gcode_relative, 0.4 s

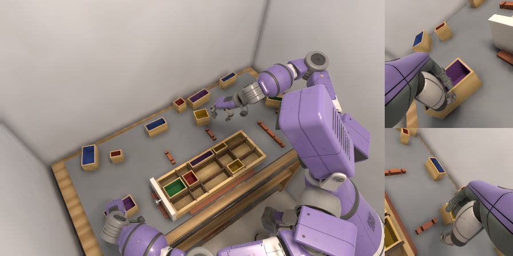R 495 -217 184, 0 0 -100, 100 0 0, 42, tips 12 23 124, 21 79 125, 4 80 125, -10 40 66. L 681 325 75, 0 0 -100, -79 61 0, 0, tips 17 -43 121, 21 -58 124, 4 -55 122, -10 -40 66. Base. Camera 299 485 1104, 26 -52 -81, -90 -44 0

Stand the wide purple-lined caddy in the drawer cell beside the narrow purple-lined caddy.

T1 G91 G1 X0.0 Y0.0 Z0.0 A0.0 B0.0 C0.0 S42.0
T2 G91 G1 X-1.4 Y-1.8 Z34.4
